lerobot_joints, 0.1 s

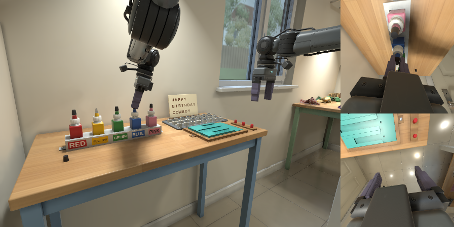R joints -38 -1 2 131 -2 -93 0, 220 -249 180, 0 0 -100, 0 -100 0, 94. L joints 20 10 -23 75 -40 -91 -49, 514 207 139, 9 29 -95, -95 30 0, 14. Torso joints 692. Base. Camera -165 485 269, 81 -55 -22, -56 -83 2
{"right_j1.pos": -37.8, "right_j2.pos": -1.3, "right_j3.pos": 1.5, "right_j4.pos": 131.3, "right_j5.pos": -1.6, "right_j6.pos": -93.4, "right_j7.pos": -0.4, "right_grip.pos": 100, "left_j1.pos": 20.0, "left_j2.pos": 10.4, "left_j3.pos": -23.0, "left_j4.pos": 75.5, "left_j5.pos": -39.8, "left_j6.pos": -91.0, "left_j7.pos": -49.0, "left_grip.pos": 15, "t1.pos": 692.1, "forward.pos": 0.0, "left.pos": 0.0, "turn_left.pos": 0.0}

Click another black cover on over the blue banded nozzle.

{"right_j1.pos": -37.9, "right_j2.pos": -1.3, "right_j3.pos": 1.6, "right_j4.pos": 131.5, "right_j5.pos": -1.6, "right_j6.pos": -93.6, "right_j7.pos": -0.5, "right_grip.pos": 100, "left_j1.pos": 19.5, "left_j2.pos": 10.4, "left_j3.pos": -22.5, "left_j4.pos": 75.7, "left_j5.pos": -40.0, "left_j6.pos": -90.9, "left_j7.pos": -49.1, "left_grip.pos": 9, "t1.pos": 691.1, "forward.pos": 0.2, "left.pos": -0.1, "turn_left.pos": 0.0}
